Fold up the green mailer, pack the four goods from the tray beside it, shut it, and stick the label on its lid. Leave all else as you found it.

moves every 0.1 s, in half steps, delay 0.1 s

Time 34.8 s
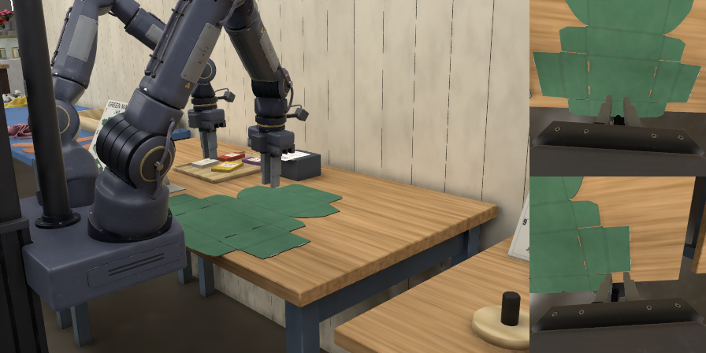C515 R502593571495600504564506423019e488479515 L463590627504600495563493423020e404478616

R449568576504500501500 L461578536497498497500
R451566577504500501500 L461576536
R451566575504500501500 L464574535499500497500
R450568572504500501500 L462574534499500497500
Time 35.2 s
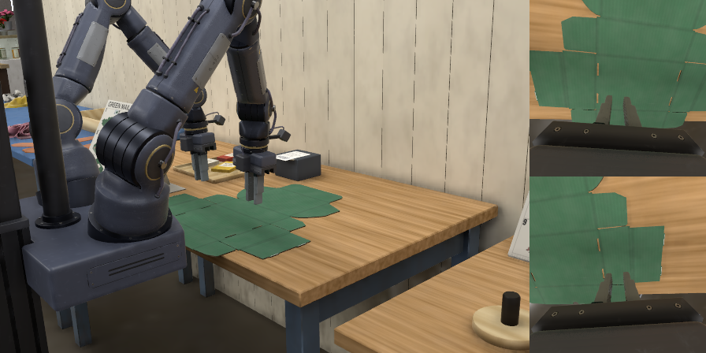C515 R491608588494600506564508423019e490488536 L455607635506600493564491424020e408484625

R453564569504500501500 L465572533499500497500
R470540543504500501500 L477546520
R489510513
hold
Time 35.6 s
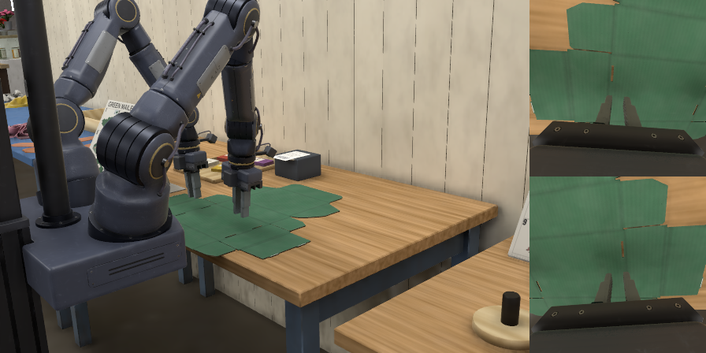C515 R485617598494599508564510423019e488494548 L450617640507599492564489424020e410490631

R501498496
hold
hold
hold
R499498496
